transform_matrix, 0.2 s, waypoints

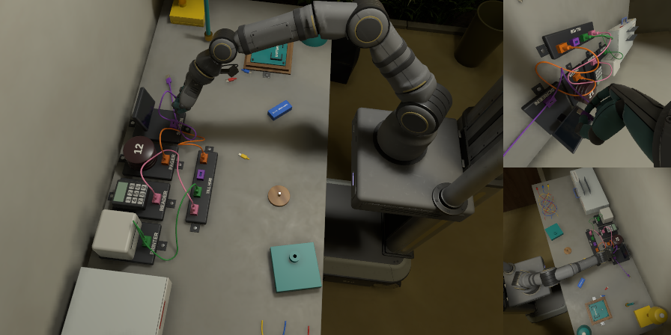R 668 7 140, 61 -29 -74, 17 96 -24, 2, tips 16 29 90, 15 48 91, 5 38 53. Base. Camera 437 622 1047, 2 -44 -90, -99 -12 4
matrix: -0.777 0.170 0.606 0.668 -0.019 0.956 -0.292 0.007 -0.629 -0.238 -0.740 0.140; gripper: 0.002; thumb: 0.016 0.029 0.090; index: 0.015 0.048 0.091; middle: 0.005 0.038 0.053
base: 0.000 0.000 0.000

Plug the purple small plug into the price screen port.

matrix: -0.755 -0.032 0.655 0.692 -0.191 0.966 -0.172 0.011 -0.628 -0.255 -0.735 0.080; gripper: 0.000; thumb: 0.018 0.045 0.080; index: 0.018 0.033 0.081
